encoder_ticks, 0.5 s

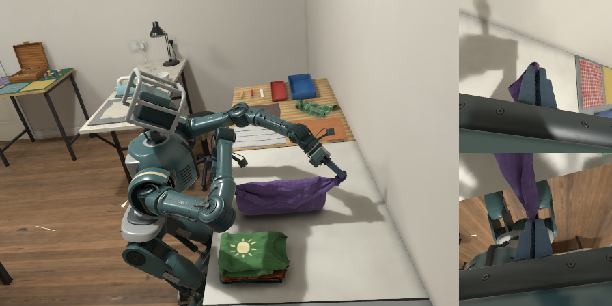R joints 102 39 -71 124 -46 104 -84, 242 -120 180, -34 0 -94, 0 -100 0, 3. L joints 105 -3 -106 47 96 -38 -124, 700 -112 178, 65 -46 -61, -18 -87 46, 4. Torso joints 254. Base. Camera 475 -1178 950, -13 85 -51, 99 6 -14
3205,2486,1242,3464,1519,3237,1095,3,3244,2010,843,2578,3145,1618,636,4,254,0,0,2048

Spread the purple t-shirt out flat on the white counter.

3159,2454,1206,3482,1449,3192,1108,5,3237,2025,790,2607,3147,1626,651,0,253,0,0,2048
